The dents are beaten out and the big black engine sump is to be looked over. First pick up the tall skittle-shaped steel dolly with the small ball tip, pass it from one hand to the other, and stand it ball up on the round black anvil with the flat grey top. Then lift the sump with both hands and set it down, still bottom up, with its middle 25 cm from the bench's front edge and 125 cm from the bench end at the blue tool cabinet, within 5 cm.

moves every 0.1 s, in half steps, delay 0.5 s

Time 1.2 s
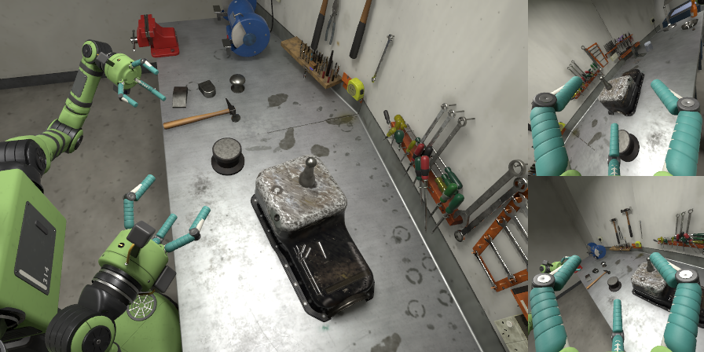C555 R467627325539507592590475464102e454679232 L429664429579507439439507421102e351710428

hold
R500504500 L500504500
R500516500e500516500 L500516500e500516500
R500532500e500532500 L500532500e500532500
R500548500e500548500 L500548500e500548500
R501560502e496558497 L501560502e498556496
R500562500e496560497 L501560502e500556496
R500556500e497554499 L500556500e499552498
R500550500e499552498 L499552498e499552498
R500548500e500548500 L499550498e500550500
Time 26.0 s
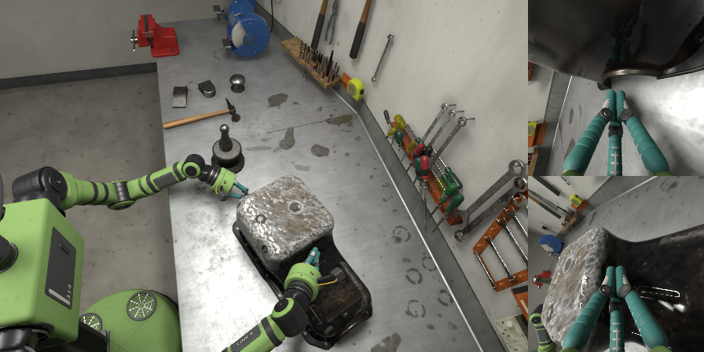C555 R541725344537542583584523451002e460714262 L499755404588540474456545422002e385756404

R503502501
R504504500
hold
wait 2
R497500504 L512502484
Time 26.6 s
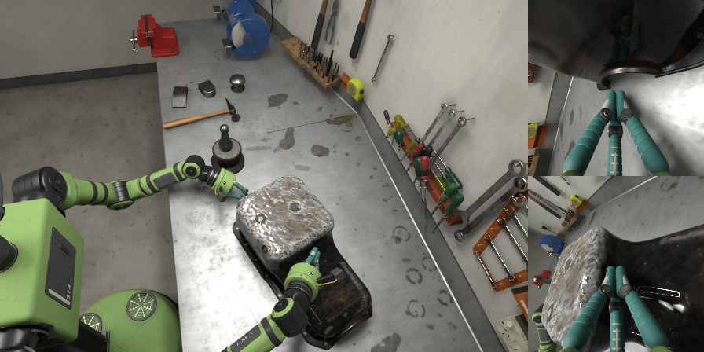C555 R541725344537542583584523451002e460714262 L499755404588539473456546423002e384756405

R494500506 L525504471
R492502507 L534504461
R492502507 L532502462
R489502513 L526500468
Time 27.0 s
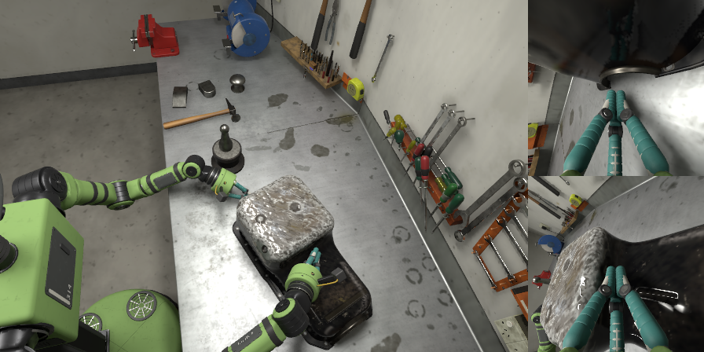C555 R541726344537542583584523451002e460713262 L499755404588539473456546423002e384756405

R485500522 L520496473
R482502526 L518492474
R479502532 L519488467
R479502532 L519488467
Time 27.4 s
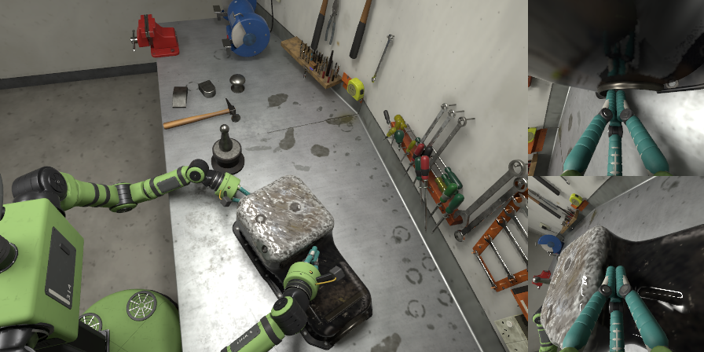C555 R540726345537542583584523451002e460714262 L503755399588539473456546423002e387756402

R477502533 L516486466
hold
hold
R473502538 L516486466
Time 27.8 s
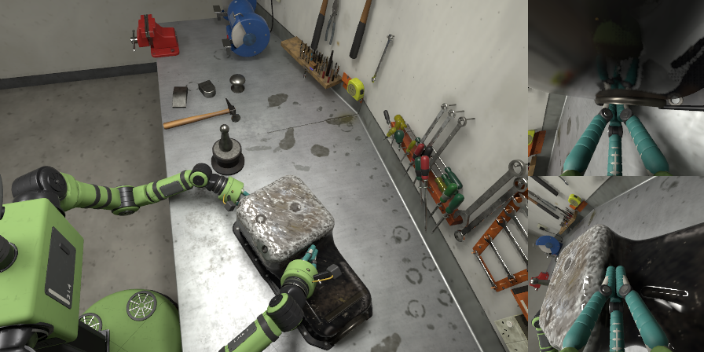C555 R540726346539543581583522448002e460714261 L505756397588539474457546422002e390757400

R470498541 L517482464
R470478537 L515462465
R470454532 L512438464
R464430531 L509412463501506497500
R456412533508490502500 L504398461
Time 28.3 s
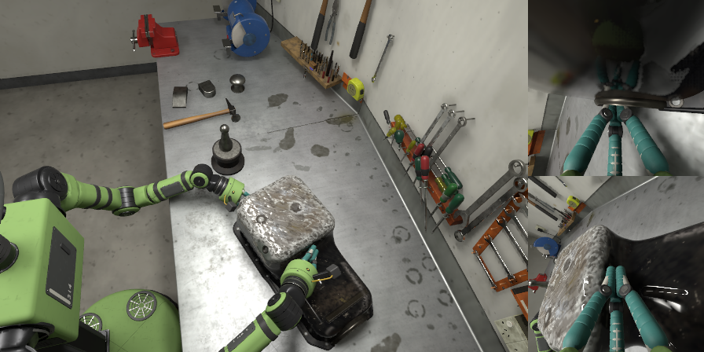C555 R540726346541543581582521447002e460715260 L506756396588540475457546422002e391757399

R447404533510492501500 L497398456e539476509
R443410529510494501500 L494404451500508496500
R434424517508494502500 L490416439500510496500
R422440504508496502500 L481432428501514497500
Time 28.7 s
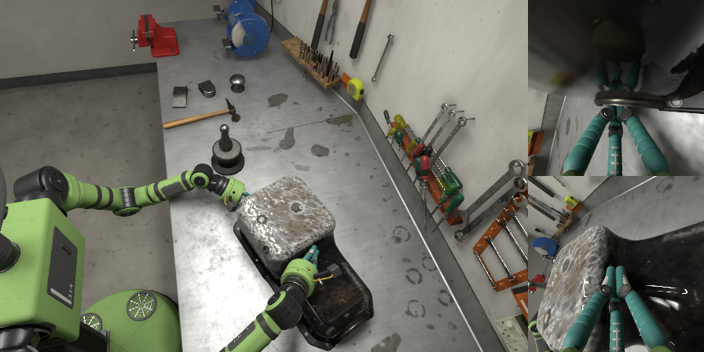C555 R541725345541545579582521446002e460713259 L507755396588540475457545422002e391757399

R409458492508498502500 L474446419501516497500
R401470485510500501500 L467460413503516496500
R397482483510498501500 L465470410500518496500
R400488484510498501500 L465476410500518496500
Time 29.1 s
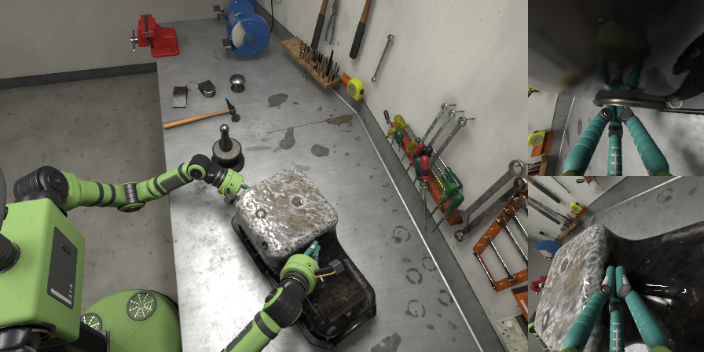C555 R539712343543545579581521445002e461708256 L505742395588540474456545422002e395754402

R401494485509498504500 L466482412501518497500
R404500486509498504500 L467490413501516497500
R413516495509496504500 L472504420501516497500
R425532504510494501500 L476518427501514497500
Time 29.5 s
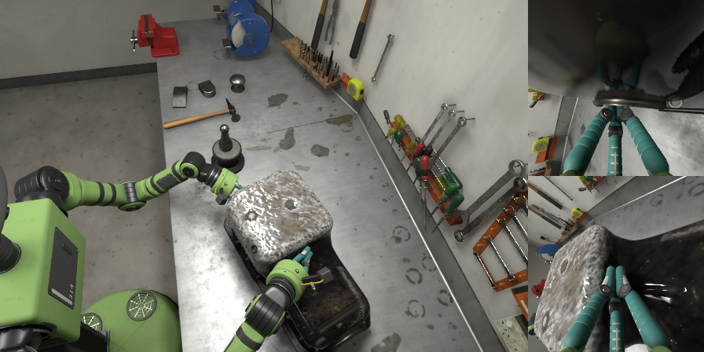C555 R531706334548545575577520439002e459708244 L500736388586541469452545425002e394754402

R440548519510492501500 L484534438501512497500
R450556529 L493542445
R458550536 L498538451
R459540538509488504500 L500526454
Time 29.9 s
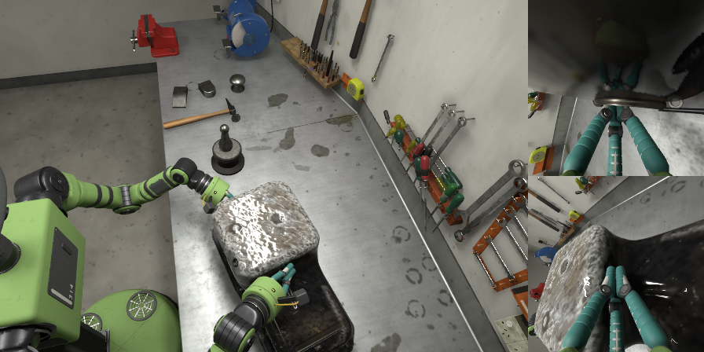C555 R520707324553545572572520434002e452710230 L493736379584540463447545429002e390757400

R461528542 L501516456501508497500
R462522543 L503510460
R465520544 L504506461
R468518545 L506504460
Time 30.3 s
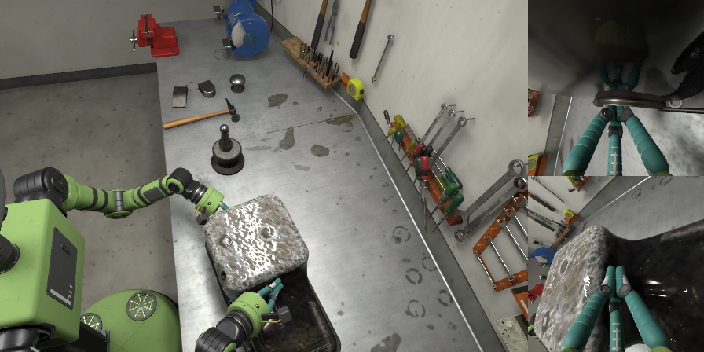C555 R514715318556545570570520431002e446714222 L489745374582540460444545431002e383760398

R467510543 L506496460
hold
hold
hold
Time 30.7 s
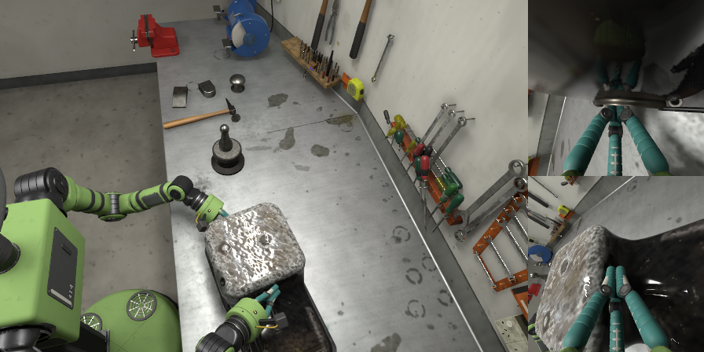C555 R513723317556545569570520431002e444717221 L488754373582540459443545431002e378762396

R477502524 L498488480
R486500503507488505512 L489490501
R497488479506490503500 L477484533
R510468456504494503531 L467472566499502498510
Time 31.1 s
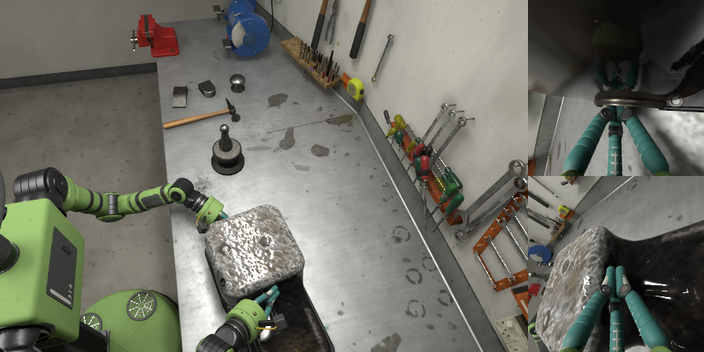C555 R513726317556544570570520431002e443718220 L488756373582540459443546432002e377762396

R516434446 L465442574499500498506e481474561
R512408455500500500532 L472412554500500500540
R505394468500500500500 L481390533500500500532
R501392472500500500523 L484384520500500500540
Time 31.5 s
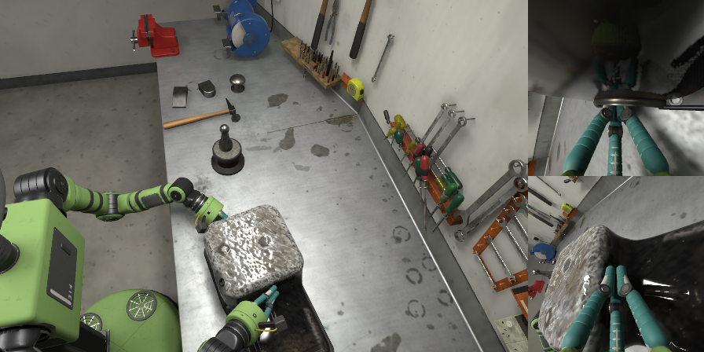C555 R512726317553543573572522434011e442718220 L487756373581540457442546433002e377762396

R497402479 L487394514500500500540
R498418483 L488410511500500500519
R497450490 L494444506
R500476496 L497474504
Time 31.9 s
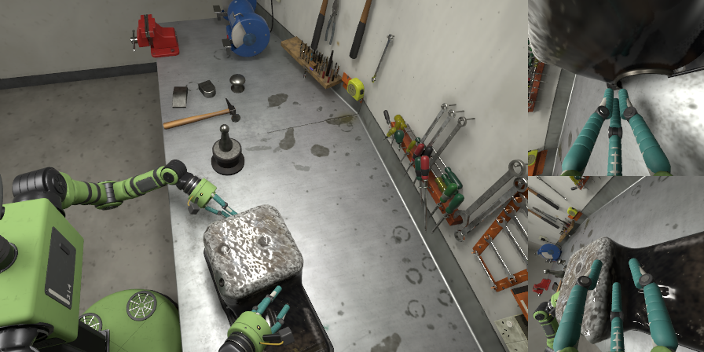C555 R514714309552542574573523435056e441712216 L482745384581539457442546433018e374758405

hold
hold
hold
hold
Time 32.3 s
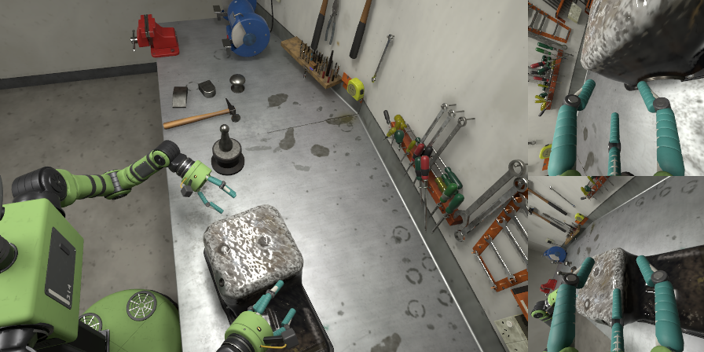C555 R513697305552542574573523436069e443706215 L479726387582539457442546432070e381752412

hold
hold
hold
hold
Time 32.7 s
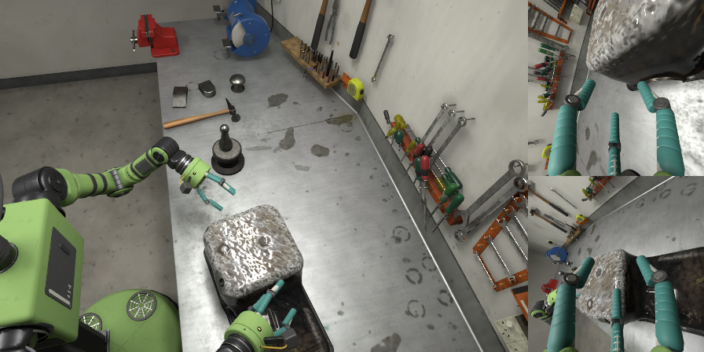C555 R513696305552543574573523436069e443705216 L479725387581539457442546432070e382751414

hold
hold
hold
hold
